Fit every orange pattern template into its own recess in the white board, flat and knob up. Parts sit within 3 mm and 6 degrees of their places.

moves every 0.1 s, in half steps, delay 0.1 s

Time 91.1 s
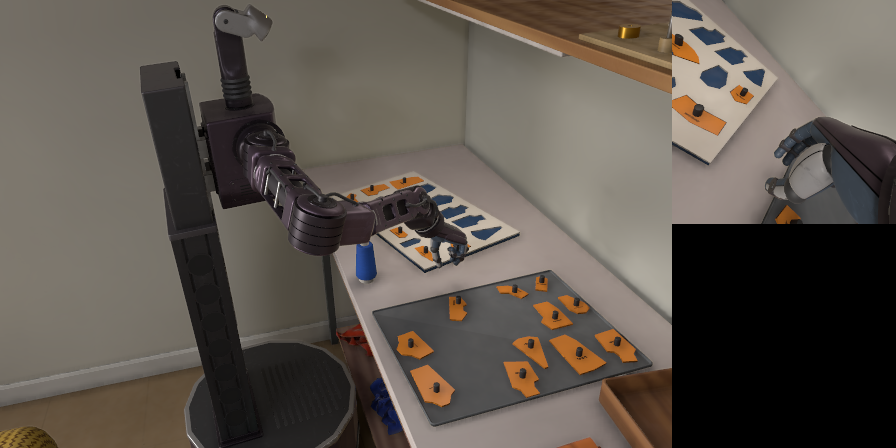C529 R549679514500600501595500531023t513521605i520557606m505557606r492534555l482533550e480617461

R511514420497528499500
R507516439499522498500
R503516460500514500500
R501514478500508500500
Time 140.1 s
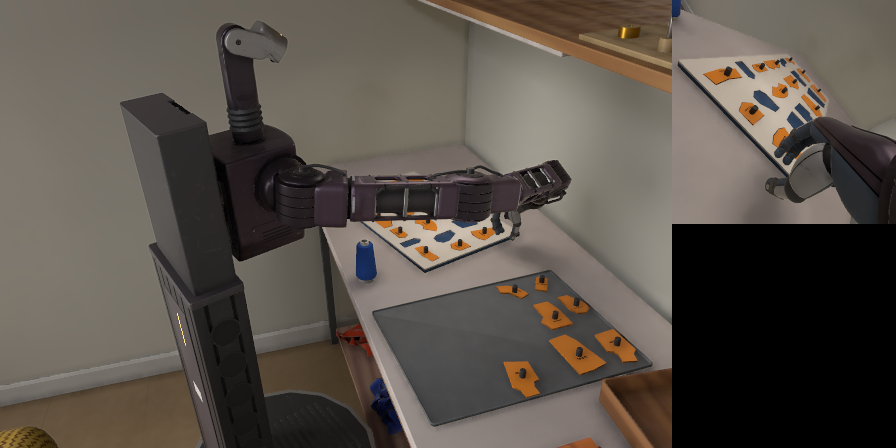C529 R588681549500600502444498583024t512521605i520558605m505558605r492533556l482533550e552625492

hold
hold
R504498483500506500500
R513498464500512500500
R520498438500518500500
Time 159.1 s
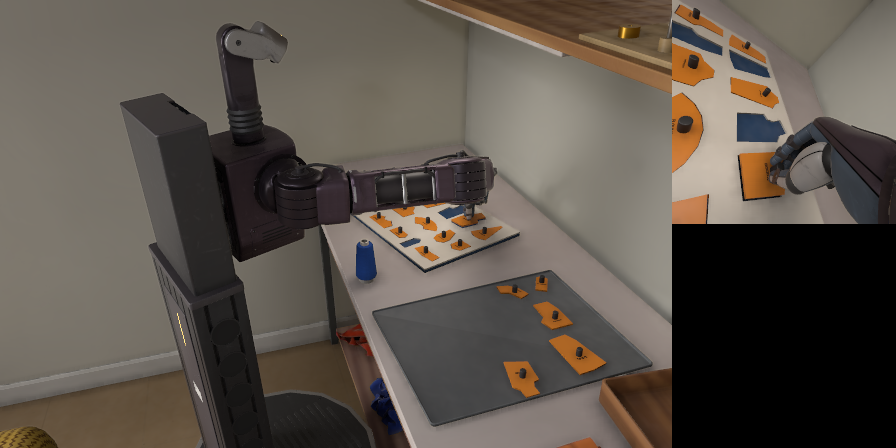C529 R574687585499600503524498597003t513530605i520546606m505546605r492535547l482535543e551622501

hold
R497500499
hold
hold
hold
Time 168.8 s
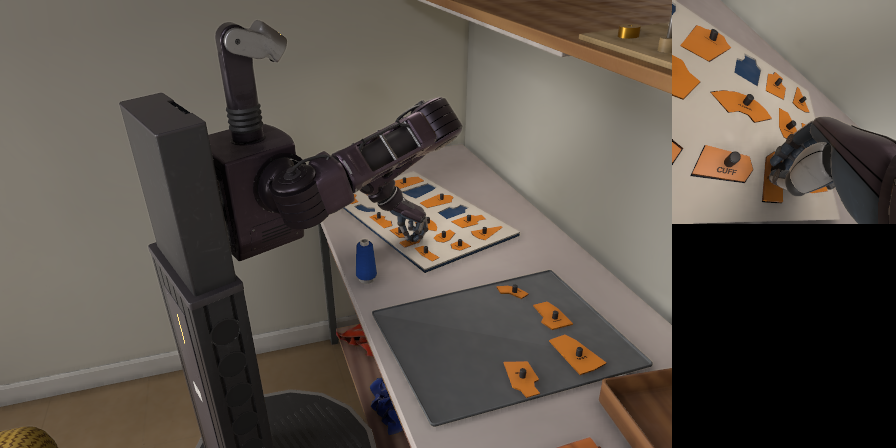C529 R534688563500600500600500505003t512531604i520546605m505548605r491534548l482534543e541600522

hold
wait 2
R499500498
hold
hold
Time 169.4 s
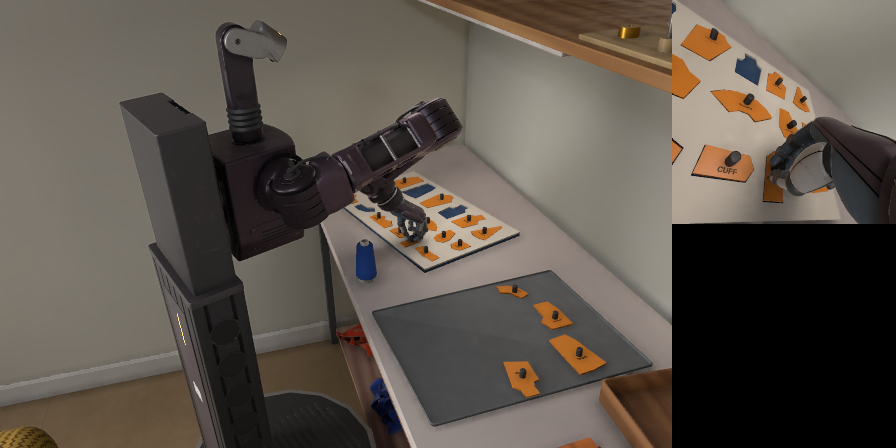C529 R534688563500600500600500505003t512531604i520546605m505548605r491534548l482534543e541600522

hold
Rt500504499i499497499m500498499
Rt500499500i500499500m500499500
Rt500498500i500502500m500502500
Rt500496500i500505500m500505500
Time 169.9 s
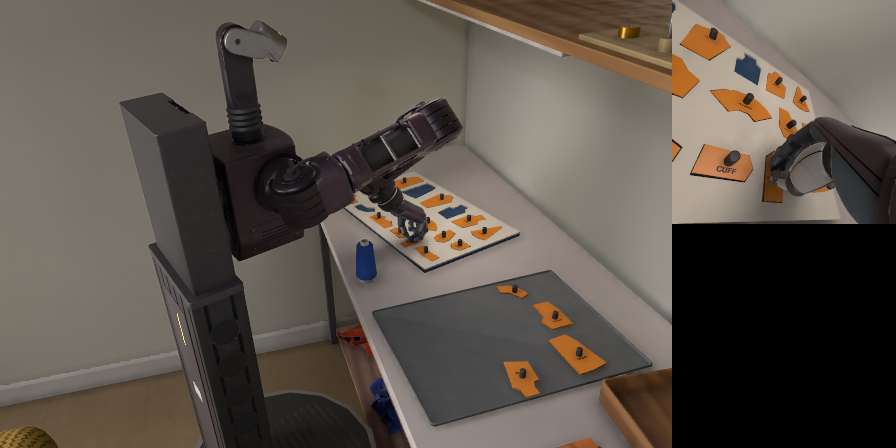C529 R534688563500600500600500505004t512530604i521546606m505548605r491534548l482534543e541600522

Rt500491500i500512500m500510500r500500502l500500501
Rt500492500i500512500m500509500l500500503
Rt500495500i500508500m500505500r500500505l500499502
Ri499502500r500500503l501499505
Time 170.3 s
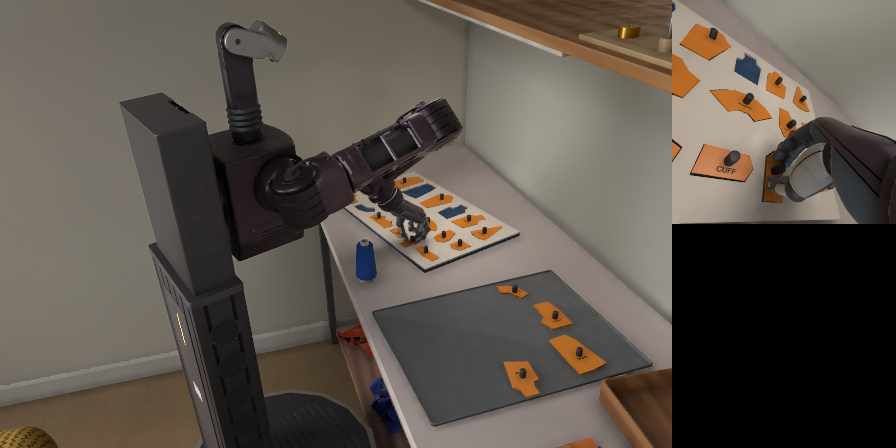C529 R534688563500600500600500505021t512522605i521555606m505556605r492534549l482534545e541600522

hold
Rr500500502
hold
Rr500500502l500500501
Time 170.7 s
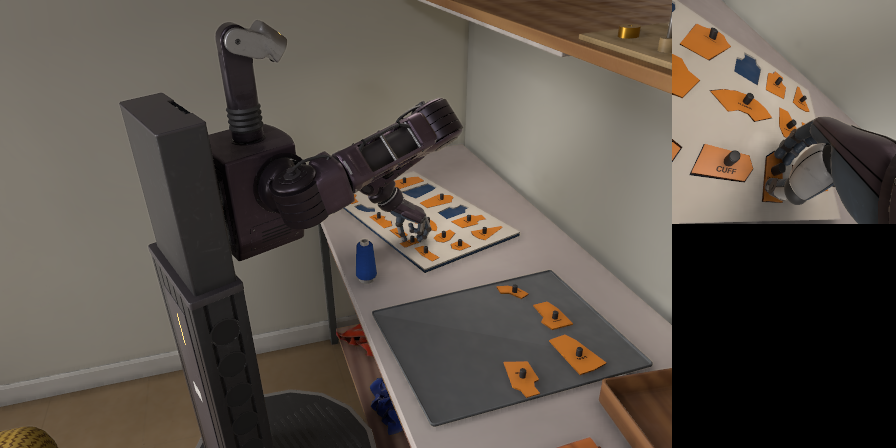C529 R534688563500600500600500505024t512521604i520557606m505557605r492534553l482533549e541600522

Rr500500502
R498498501
R498494501
R498488501
R500478496
R504464491
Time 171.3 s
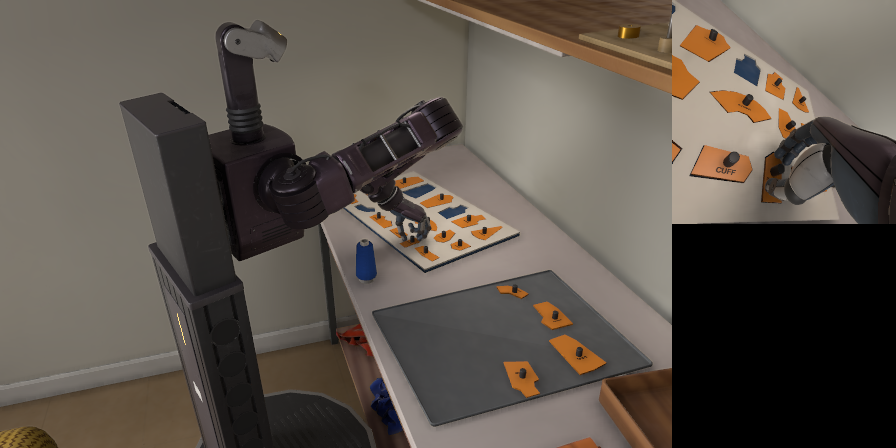C529 R534687563500600499600500505024t512521604i520557606m505557605r492534555l482533550e541600522

R510462478502502499500
R517474459e511472460
R526490436500504500500e511468453
R536496418500506500500e512464443
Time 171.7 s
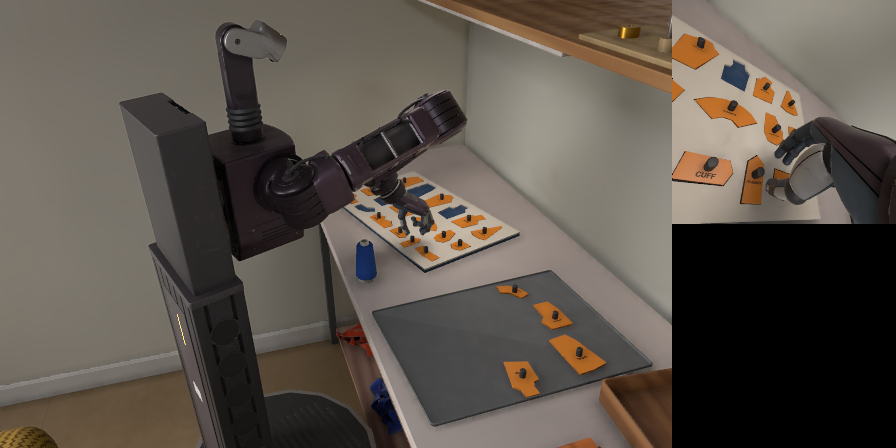C529 R536681559500600500600500504024t512521604i520557606m505557605r492534555l482533550e543594516

R541498404500508500500e517472426
R543498395500508500500e526490401
R540500395498506501500e525502388
R540500395497506499500e519506380
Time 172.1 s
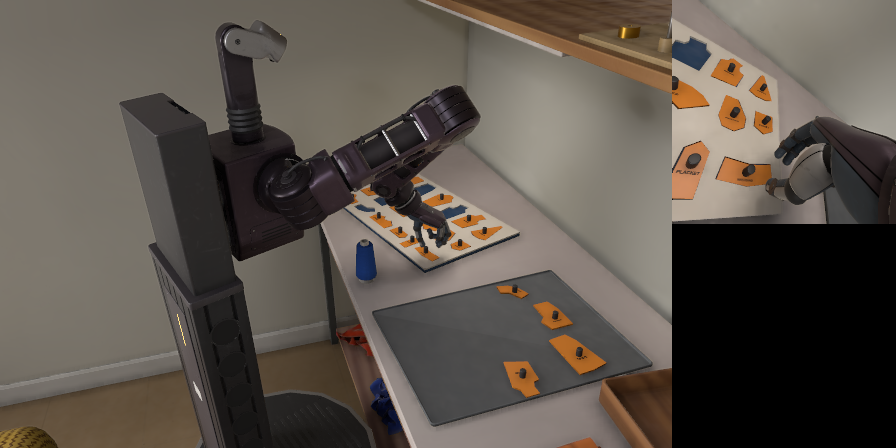C529 R544681541500600501600500499024t512521604i520557606m505557605r492534555l482533550e546589501

R538500394499506498500e513522362
R537498392499508498500e504542337
R534500392e487556324
R532500393500506500500e464562325
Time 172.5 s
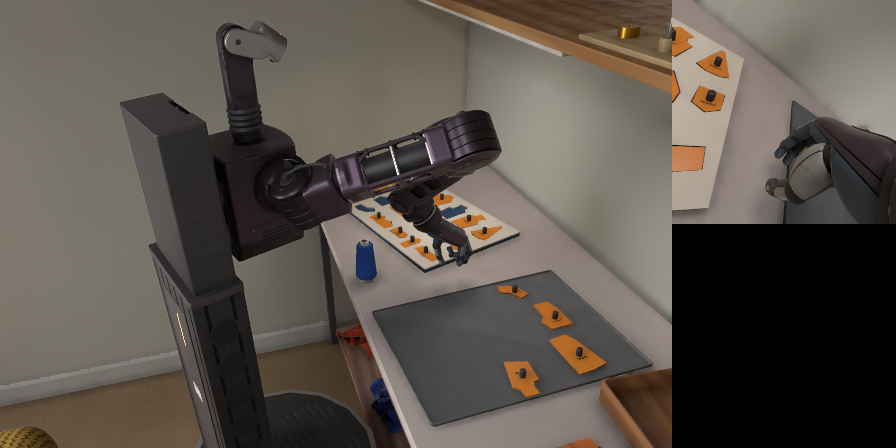C529 R552681520500600500600500495024t512521604i520557606m505557605r492534555l482533550e549593474

R531500391500508500500e441566329
R531498391499508498500e419574332
R529500392499506498500e399586346
R527500391499506498500e385588369
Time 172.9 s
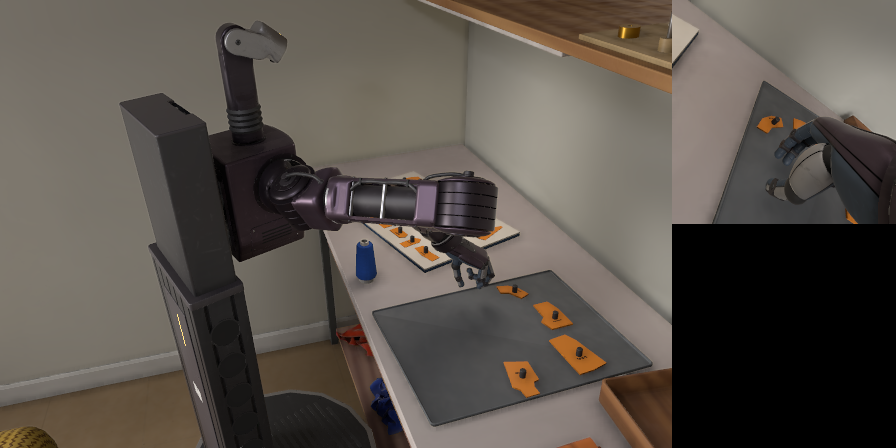C529 R559681496500600500600500490024t512521604i520557606m505557605r492534555l482533550e534610433

R523502389500508500500e380580391
R523500389500508500500e383558418
R522500385497508499500e392530436
R522498387497506499500e407506452
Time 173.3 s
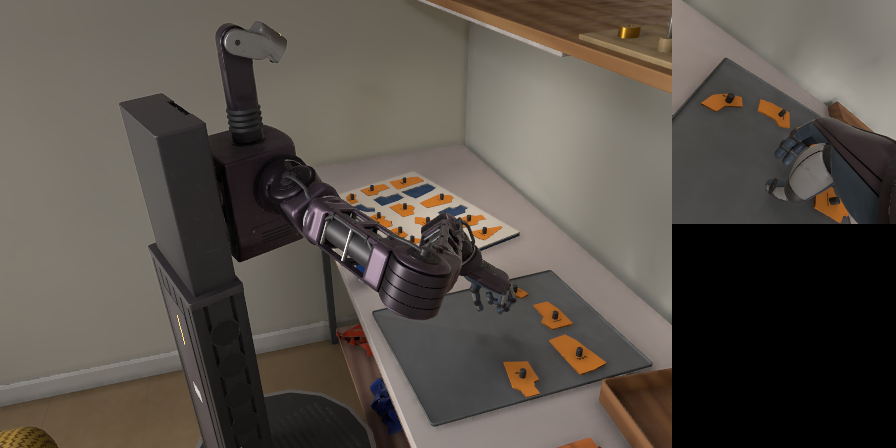C529 R564681477500600501599501486024t512521604i520557606m505557605r492534555l482533550e516621418

R519500394499506498500e418496464
R518500400499506498500e429500473
R513502412499506498500
R509506428500506500500
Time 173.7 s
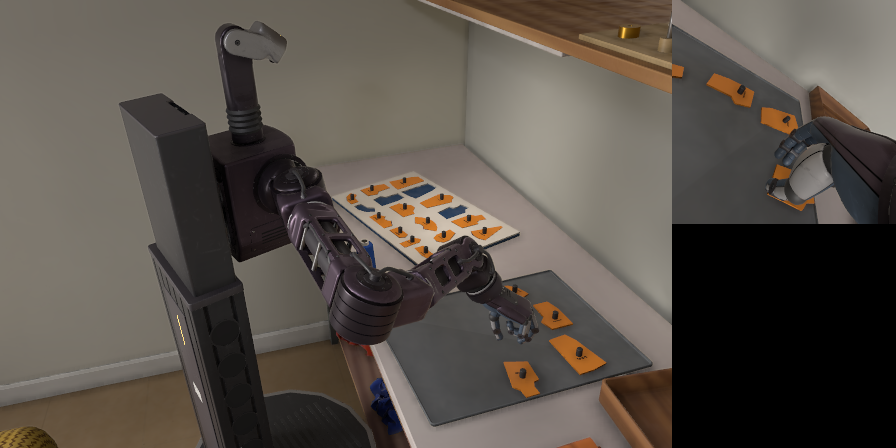C529 R568681455500600500598500482024t512521604i520557606m505557605r492534555l482533550e499622410

R506508449
R504508469
R504506483
hold
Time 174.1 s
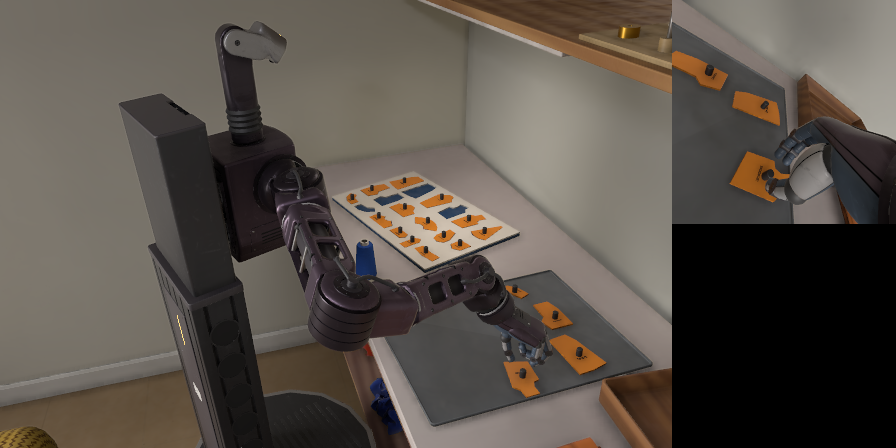C529 R569682443500600500598500480024t512521604i520557606m505557605r492534555l482533550e493622408

hold
hold
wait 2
R500498504
R501498506
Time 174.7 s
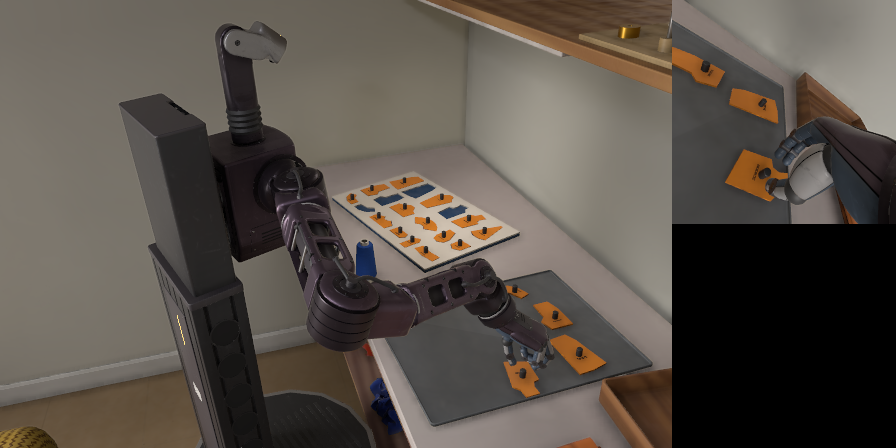C529 R569683442500600500598500480024t512521604i520557606m505557605r492534555l482533550e493622408

hold
hold
hold
R499516503
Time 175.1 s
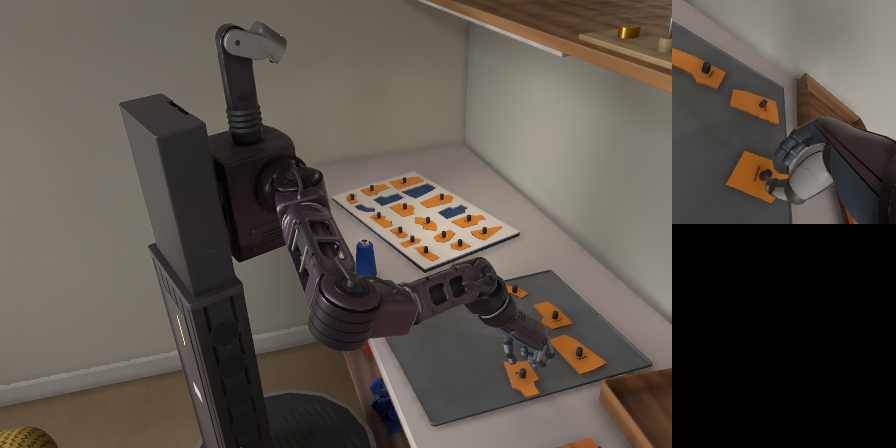C529 R570683443500600500598500480024t512521604i520557606m505557605r492534555l482533550e493622408

R501530502
R501534502
R499524503t500505500i500494500m500496500
R498514501
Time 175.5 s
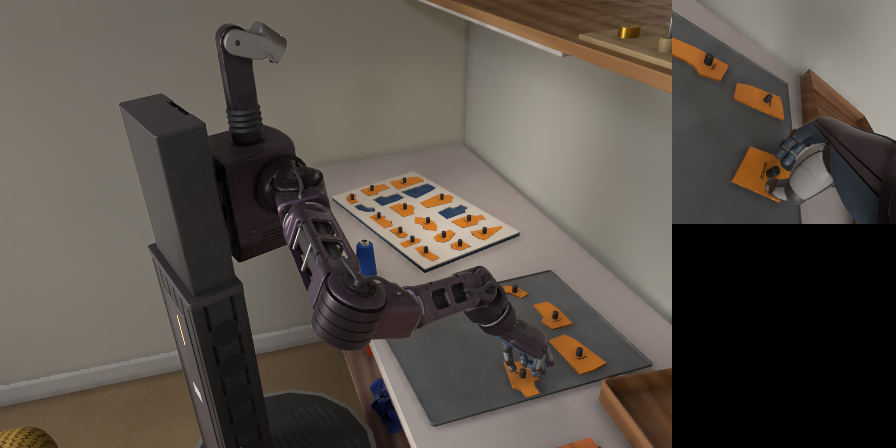C529 R570688443500600500598500480024t512521604i520557606m505557605r492534555l482533550e495622409

R498508501t500505500i500494500m500496500
Rt500505500i500494499m500496500
R499502503t500504500i500494500m500496500
Rt500505500i500494500m500496500
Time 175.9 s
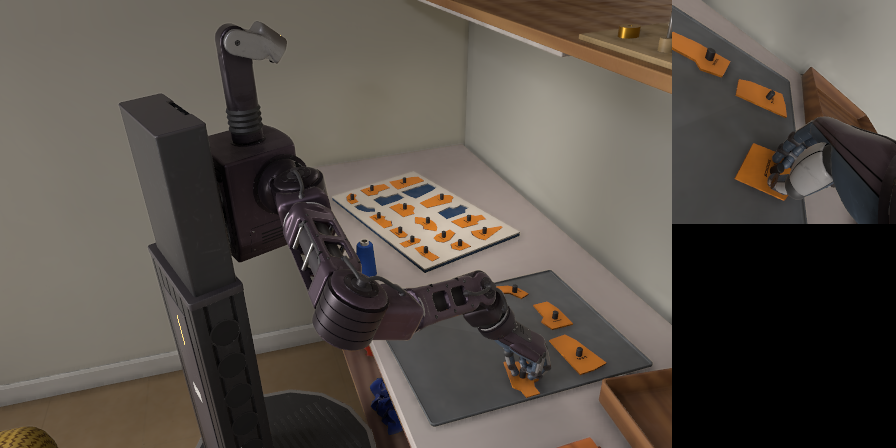C529 R570690443500600500598500480011t512527605i520550605m505552605r492534555l482533550e495622409

Rt500505500i500495500m500495500
Rt501500500i500499499m500496500
Rm500495500
Rt501504499i499497499m500500499
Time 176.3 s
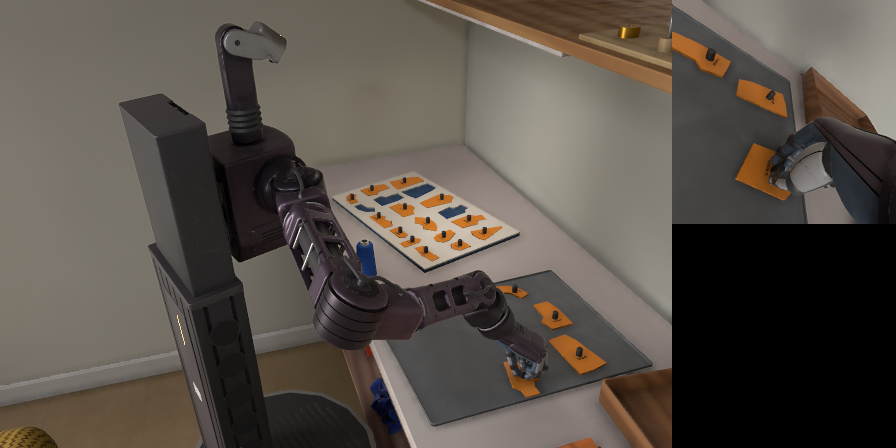C529 R570690443500600500598500480006t512528605i520547606m505548605r492534555l482533550e495622409

R501498502t501510497i499495499m500499499r500500499l500500499
R501488502t500511497r500500497l500500498
R499478503i499495498m500498499e492502498
R498462508498498501500t501507498i499494498m500497499l501500498e489504497
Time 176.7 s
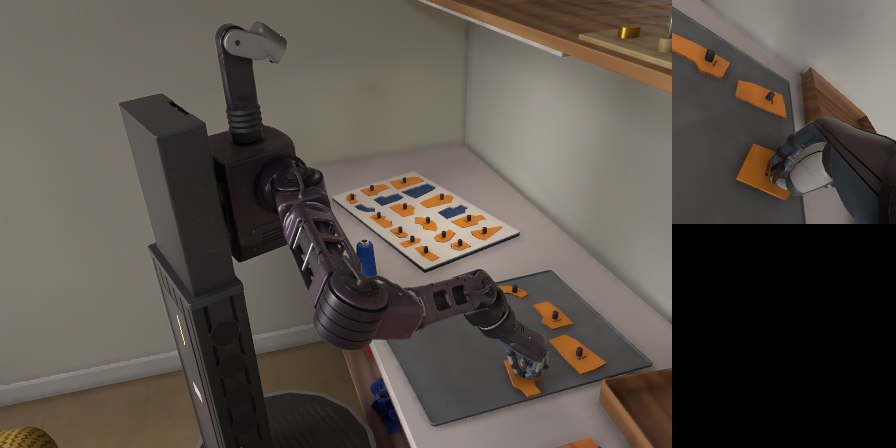C529 R570688443500600500598500480004t512531604i520547606m505548605r492534553l482533549e495622409

R499452517498494501500r500500498l501500498
R500454538500486500500r500500498
R499466559500478500500
R498482584500470500500r500501498l500500498
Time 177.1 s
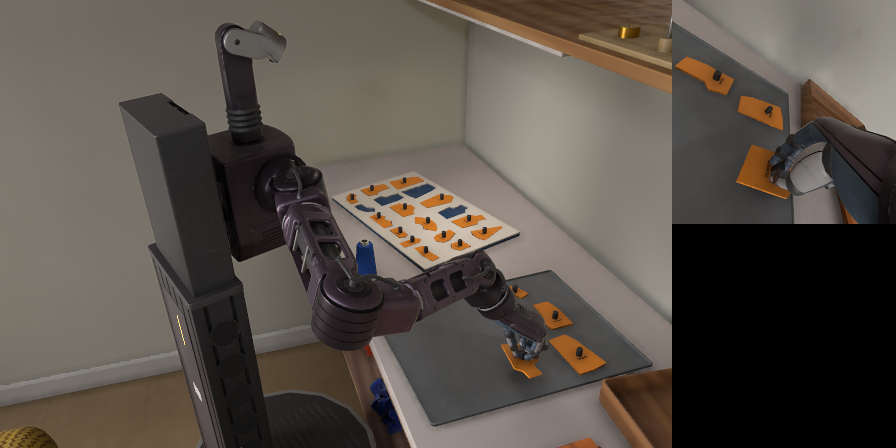C529 R569680447500600500599500486004t512530604i521546606m505548605r492534551l482533547e494622409

R499494600500464500500
R498498610500460500500
R498500614500458500500
R496500615500456500500
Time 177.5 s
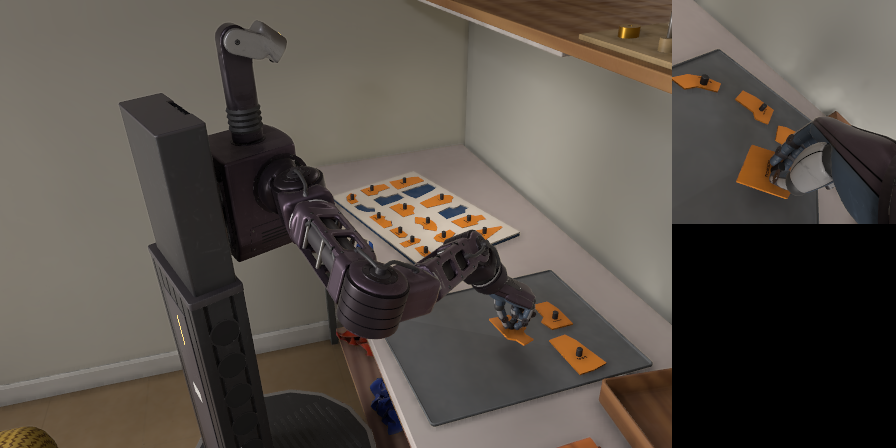C529 R569679467500600499599500510004t512530604i521546606m505548605r492535549l482533545e503620411

R496500615502456499500
R498498614502458499500
R497498613502458499500
R496498615500456500500t502508498m500496498r500501499l500501499
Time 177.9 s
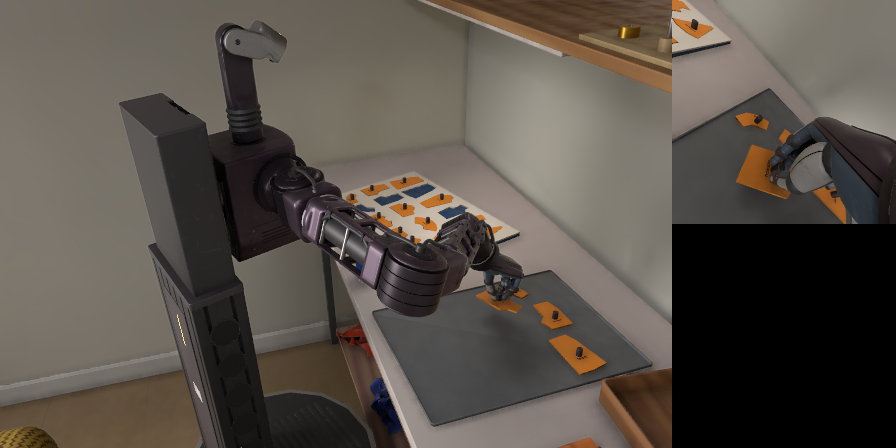C529 R569679489500600500592500539004t512530604i521546606m505548605r492535549l482533545e518618419

R496500615500458500500
R495500614500458500500t502509497i498494498
R495500614502458499500t502510497r500501499l500501499
R497498613502456499500
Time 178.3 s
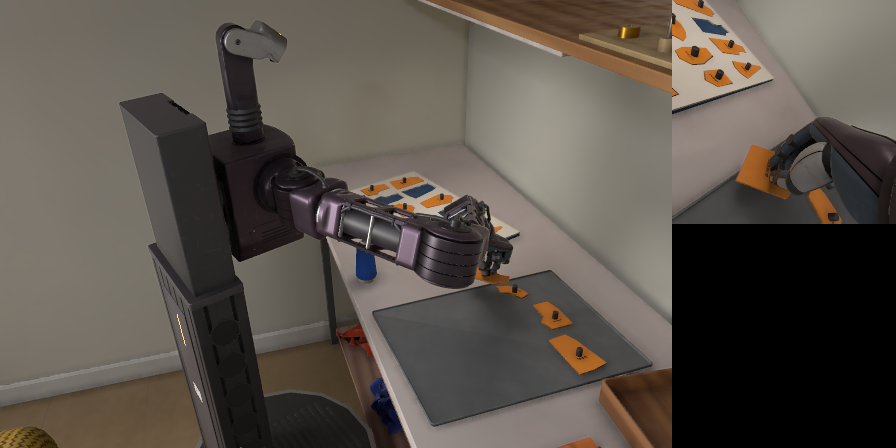C529 R568679511500600499577500564003t512530605i521546606m506547605r492535549l482534544e533617431

R497498613500456500500m499496498r500501499
R497498613500458500500
R495498614502458499500
R495498614502458499500
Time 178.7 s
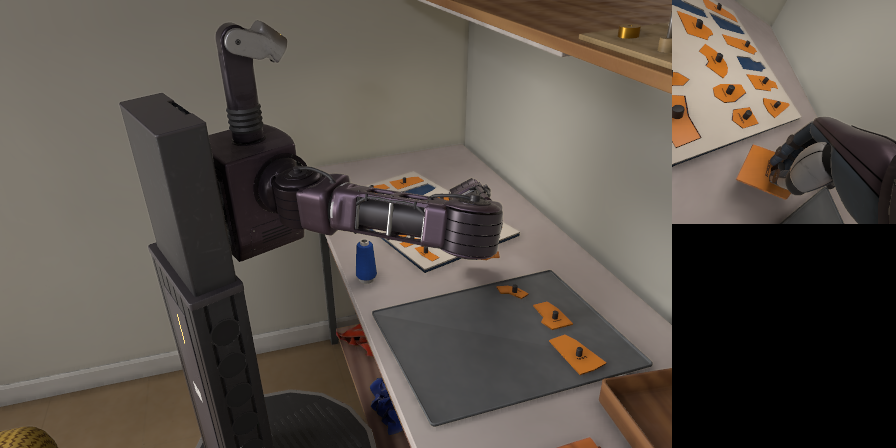C529 R568679533500600500555500583003t512531605i520546606m505547605r492536548l482535543e544616448

R494498612502458499500
R497498613502458499500
R496498611502458499500
R497498613500458500500
